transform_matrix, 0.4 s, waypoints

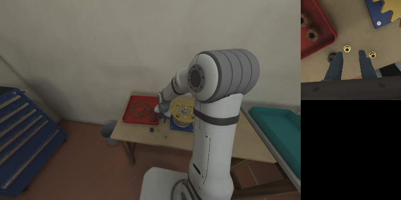R 453 159 108, 1 -1 -100, -32 -95 0, 28. Base. Head 10 42. Camera 6 165 703, 73 13 -67, 18 -98 0
matrix: 0.948 -0.317 0.012 0.453 -0.317 -0.948 -0.007 0.159 0.013 0.003 -1.000 0.108; gripper: 0.028
base: 0.000 0.000 0.000
head: 0.176 0.734

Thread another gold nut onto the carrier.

matrix: 1.000 0.021 0.003 0.433 0.021 -1.000 0.004 0.178 0.003 -0.004 -1.000 0.043
head: 0.174 0.732
